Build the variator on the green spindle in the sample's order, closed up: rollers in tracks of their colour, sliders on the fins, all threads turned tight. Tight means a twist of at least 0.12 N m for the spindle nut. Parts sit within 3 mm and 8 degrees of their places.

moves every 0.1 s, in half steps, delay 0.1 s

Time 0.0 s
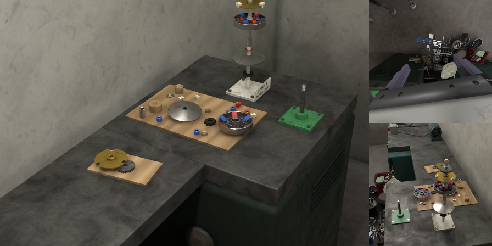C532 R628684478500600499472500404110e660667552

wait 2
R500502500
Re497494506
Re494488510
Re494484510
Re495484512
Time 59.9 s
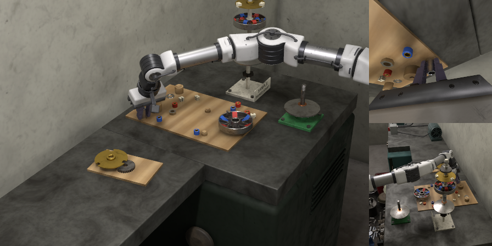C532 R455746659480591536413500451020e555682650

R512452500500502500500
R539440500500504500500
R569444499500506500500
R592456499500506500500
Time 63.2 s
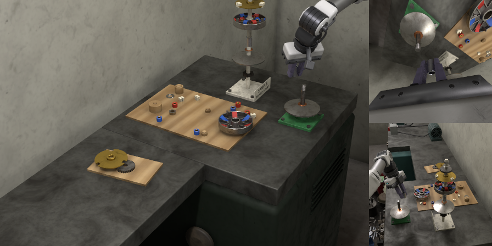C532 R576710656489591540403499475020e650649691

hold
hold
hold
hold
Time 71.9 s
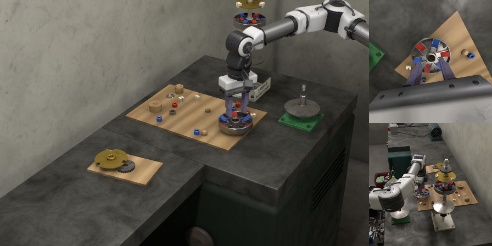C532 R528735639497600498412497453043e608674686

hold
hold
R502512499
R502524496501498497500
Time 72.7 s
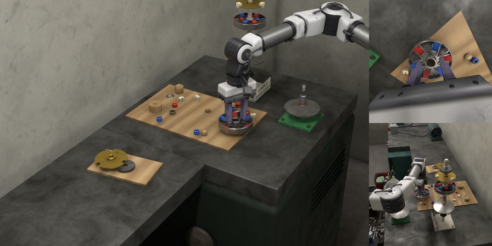C532 R529740638498600498412498452043e608676686

hold
R500500500500500500493
R500500500
hold
hold
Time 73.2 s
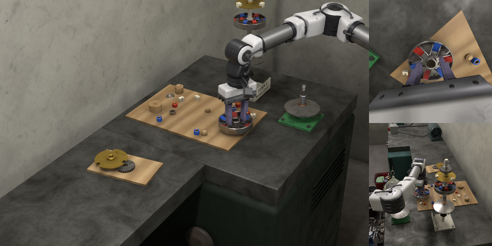C532 R529741638498600498412497452039e608677686

R500500500500500500493
hold
R500500500500500500493
hold
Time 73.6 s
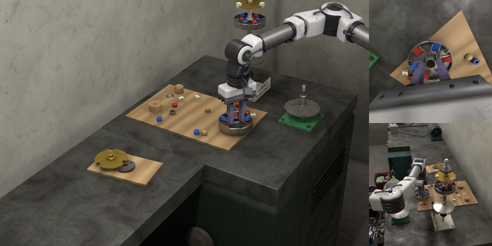C532 R529741638498600498412497452030e608677686

hold
R500500500500500500504
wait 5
R511476507500504500500e510494506
R525450515500510500500
R549436527500520500500
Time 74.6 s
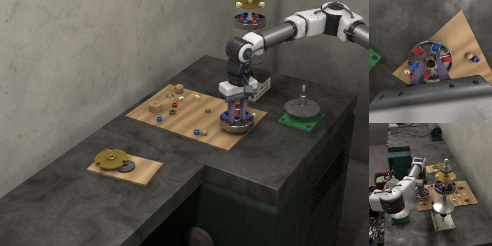C532 R529739639498600498412497453030e608676686

R569436538501528497500
R579438544501532497500
R582438544501534497500
R583440546501536497500
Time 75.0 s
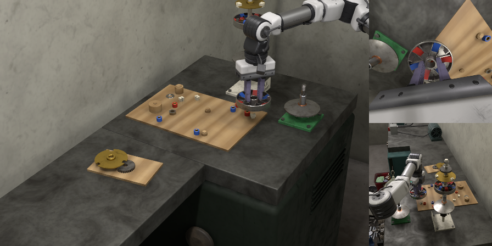C532 R545724648498600499404498473030e622669692

R583442546502534499500
R577446543502532499500
R566452538501528497500
R549464527501520497500
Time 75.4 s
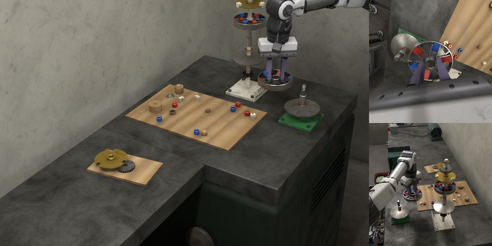C532 R562712657499600500400499498030e642661695

R531476517501514497500
R514488508
R504496502500502500500
hold
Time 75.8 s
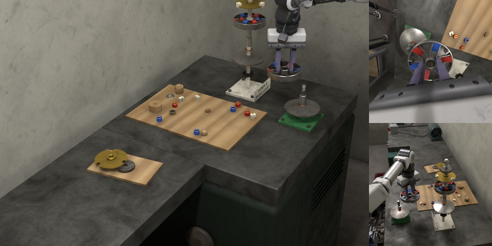C532 R567708660500600500400500507030e650658695

hold
R518500487
R537500476
R551500468499500503500
R555500463
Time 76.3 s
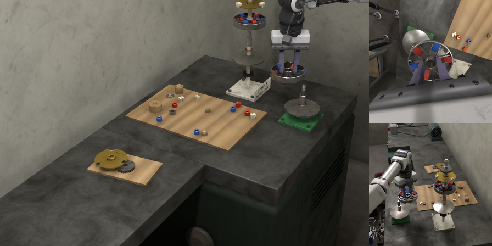C532 R571709658500600500400500507030e653658695

R546504468498498501500
R531504477
R516502488
hold
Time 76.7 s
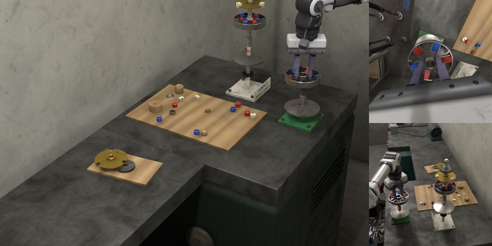C532 R580709651499600500400499506030e660659695

hold
hold
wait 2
R500504500
R500508500
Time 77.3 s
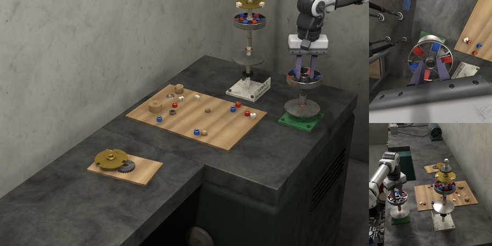C532 R582710651499600499400499506030e660659695

R500510500
R500508500
R500508500
R500510500
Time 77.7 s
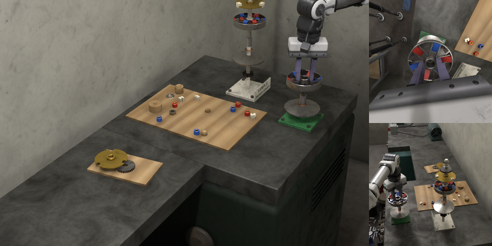C532 R581712651499600499400499506030e660660696

R500510500
R500510500
R500508500
R500508500
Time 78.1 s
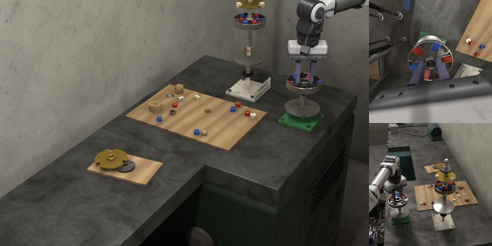C532 R581714651499600499400499506030e660661696

R500510500
R500510500
R500510500
R500508500
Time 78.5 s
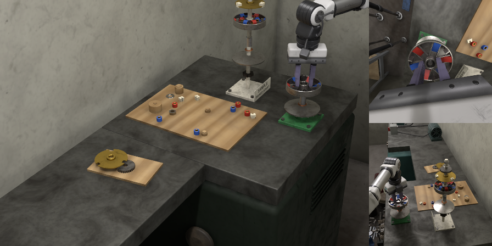C532 R581717651499600499400499506030e660662696

R500506500
R500504500
R502504499
R502504499
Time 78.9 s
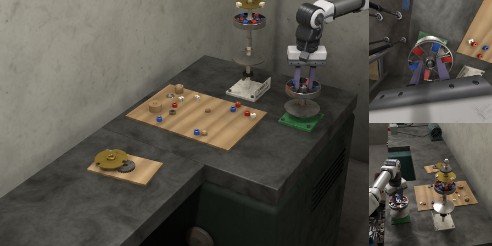C532 R581719651499600499400499506030e660663697

R500504500
R500504500
R500504500
R500504500
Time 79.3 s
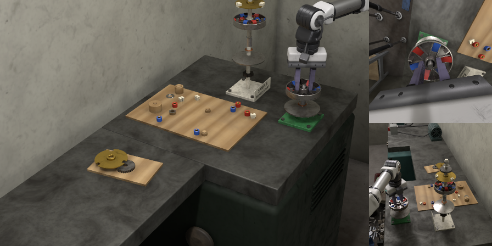C532 R581720651499600499400499506030e660664697

R500506500
R500508500
R500510500
R500510500
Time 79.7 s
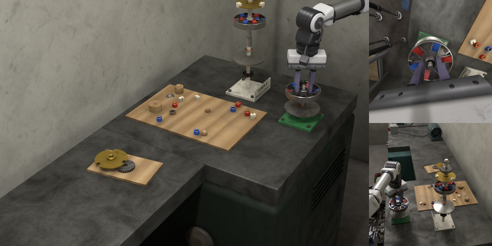C532 R581722651499600499400499506030e660664697

R500510500
R500508500
R500508500
R500510500
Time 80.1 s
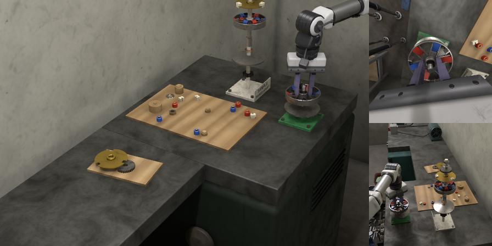C532 R582724651499600499400499506030e660665697

R500508500
R500504500
R500504500
R500504500
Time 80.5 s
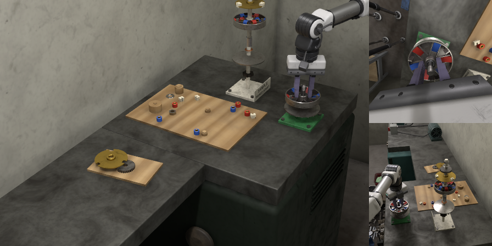C532 R582726651499600499400499506030e660666698

R500504500
R500504500
hold
hold
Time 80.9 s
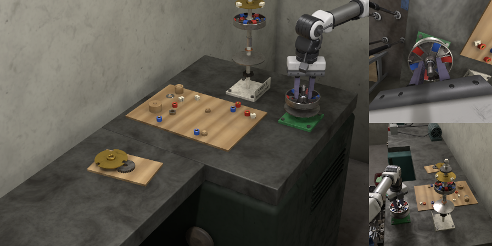C532 R582727651499600499400499506030e660667698

R500498500
hold
hold
hold
R500500500500500500510
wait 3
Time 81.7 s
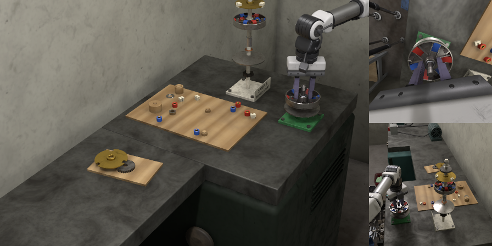C532 R582727651499600499400499506039e660667698

R500496500
R500476500
R496452500
R486432504505498501500
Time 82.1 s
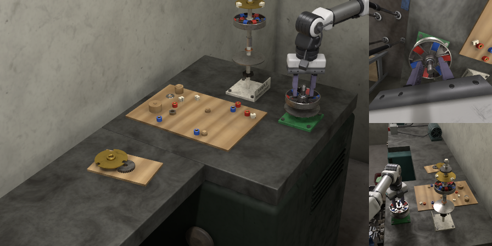C532 R581724651499600499400499506040e660666698

R467428508514496504493
R437464516526490505500
R412506524536486506500
R405534528541484506500e397496487
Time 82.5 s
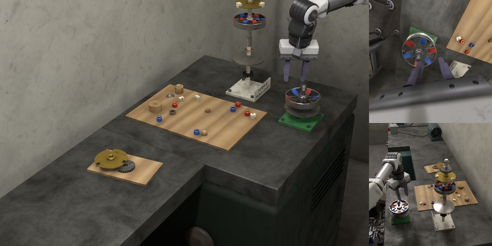C532 R571714653496599513400495500040e653657695

R407548527541484506500e396520489
R408554524538486505500e401518482
R409556523540486504500e402508472
R411556522540486504500
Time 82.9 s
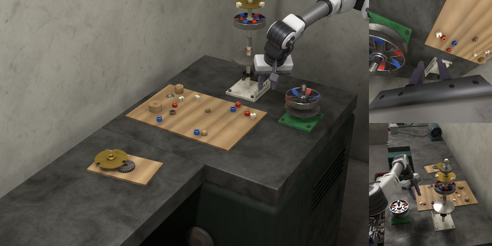C532 R551724659490591540401494488033e631658691

R414554523539486503500
R422550521536488502500
R431542517531490501500
R452532512522494501500
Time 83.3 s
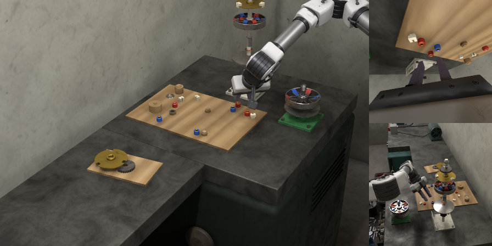C532 R534735664484577562403498478033e611660683

R470520508514496501500
R487510505
hold
hold
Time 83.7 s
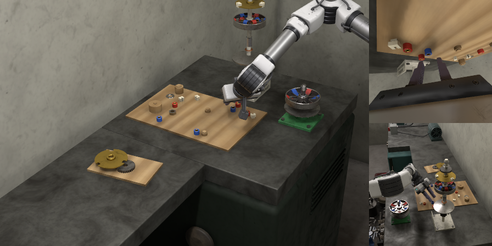C532 R528738665483571569403500475033e603663679

R500502500
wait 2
R501502497
R502506496
R503510494
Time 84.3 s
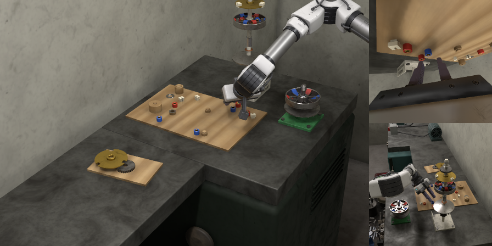C532 R528738665482571568403500475033e603663679

R503510494
R502508492
R503508494
R502510496
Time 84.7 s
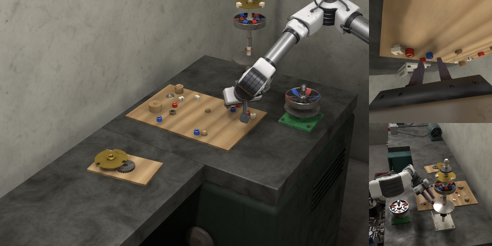C532 R529740664483571568403500475033e602664679

R499510498
R499512498
R500512500
R500512500
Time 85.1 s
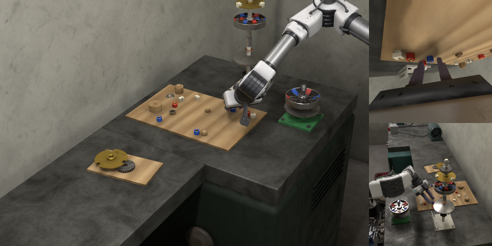C532 R529743663482571568403500475033e601665678

R500512500
R500512500
R500510500
R500500500
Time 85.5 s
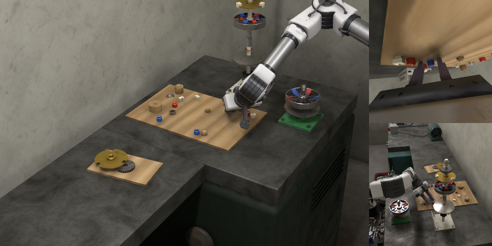C532 R529745663482571568403500475033e600666678

hold
hold
hold
hold
hold
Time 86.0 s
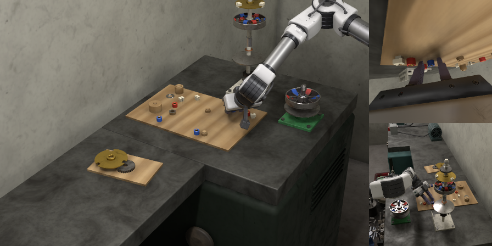C532 R529745663482571568403500475033e601666678

hold
R501500502500500500497
hold
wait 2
R498502501500500500497
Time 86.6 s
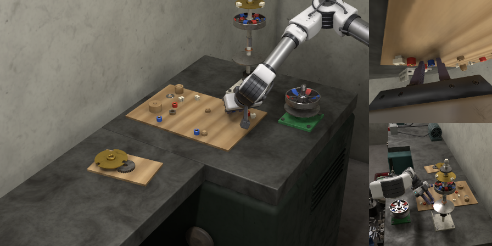C532 R529745663482571568403500475030e601666678

hold
R500502500500500500497
hold
R500502500500500500497
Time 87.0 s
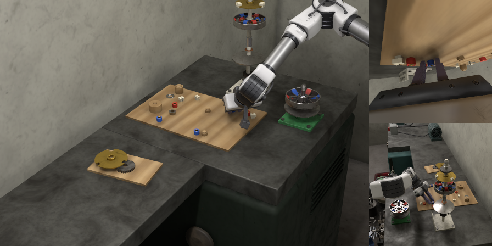C532 R529745663482571568403500475024e601666678

hold
R500502500500500500497
hold
R500502500500500500497
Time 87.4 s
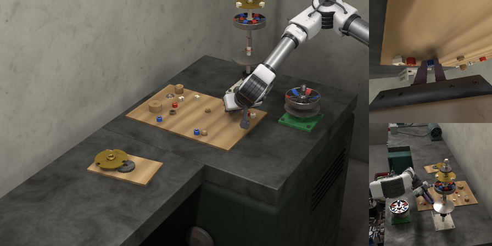C532 R529745663482571569403500475018e601666678

hold
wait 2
R501478497495502503500
R501456495487504510500
R502458487475512524500
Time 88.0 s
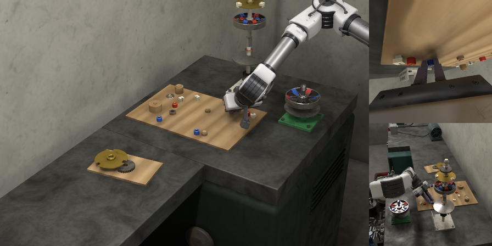C532 R529743663482571568403499476017e601665679

R501474483462520534500
R502490480454524536500
R502498480451526536500
R503504477450526534500
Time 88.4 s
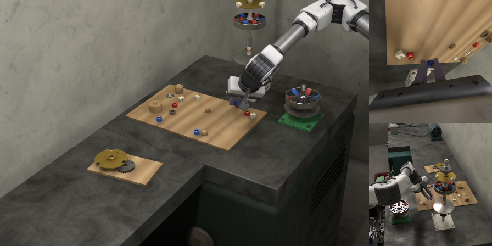C532 R529737660473582551404473492017e612666686

R503506477448526531500e561566541
R503508477447528529500e561574536
R503508477445528525500e561568529
R503508477444528524500e558572524
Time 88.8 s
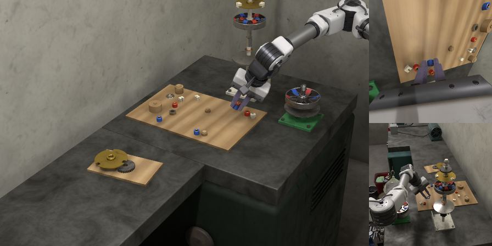C532 R530738654460589524415455526017e625679695

R503506477445528521500
R503506477443528517500
R505508476441528514500
R503508477440526512500
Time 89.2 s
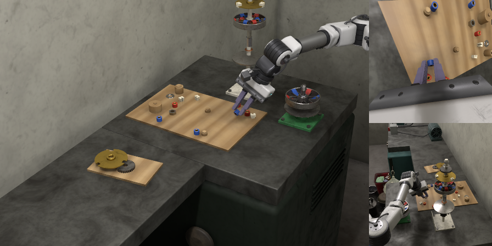C532 R531739649449586497432462562017e638695698

R503506477441524510500
R503504482446520506500
R503504485455516503500
R502502492475510501500
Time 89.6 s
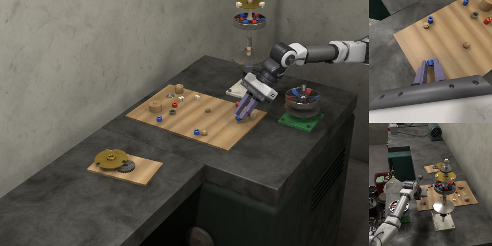C532 R531740645441576474446486583017e648713696

hold
hold
hold
R500504500
R500508500
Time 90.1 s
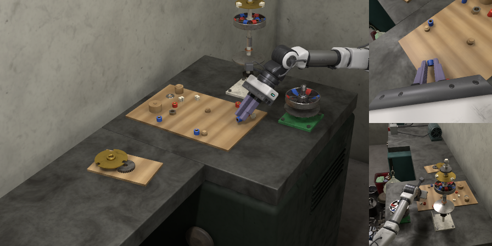C532 R532740643438571466451500587017e650717695

R500508500
R500508500
R500508500
R500506500
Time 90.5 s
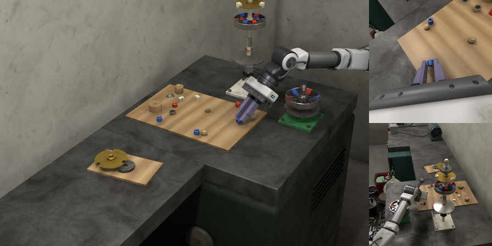C532 R532742643438571466451500587017e651718695

R500506500
R500508500
R500500500
hold
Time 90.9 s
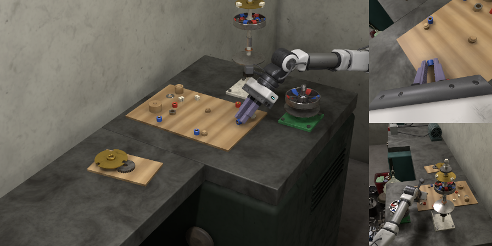C532 R531743643438571466451499587017e651719695

hold
hold
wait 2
R500500500500500500510
hold
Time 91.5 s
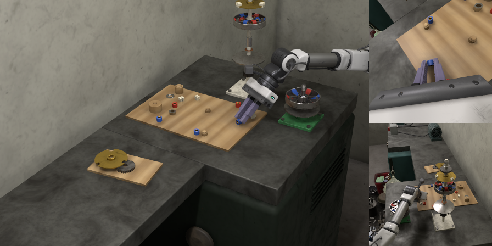C532 R531743643439571466451499587017e651718695

hold
hold
R500498500
R500486500507494500500
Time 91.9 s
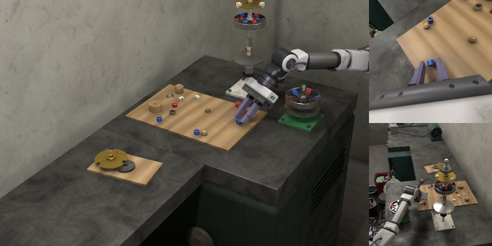C532 R531743643438571466451499587027e651718695

R500476500516484500500
R500480500527472495500
R500488500538464494500
R498494501542458492500
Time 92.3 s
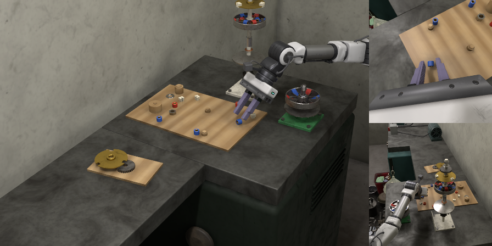C532 R532739643443576468441490580027e647711697

R498496501542454492500
R498496501539452491500
R501498502537450488500
R501500502534450487500
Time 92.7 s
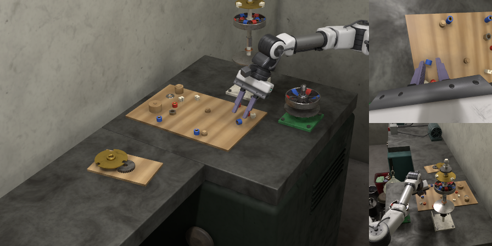C532 R531738644458587476418474550027e637698698

R500500500531448486500
R500500500530446484500
R499498503528446484500
R499498503524446481500
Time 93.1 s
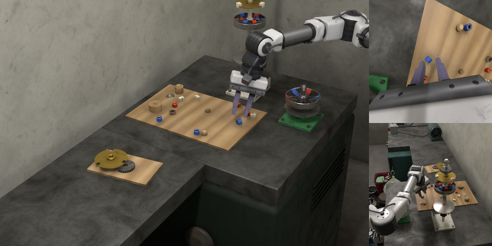C532 R531738644477597487403477502027e626687695

R501498502523446480500
R500500500518450480500
R501500502513456483500
R501500502509470488500
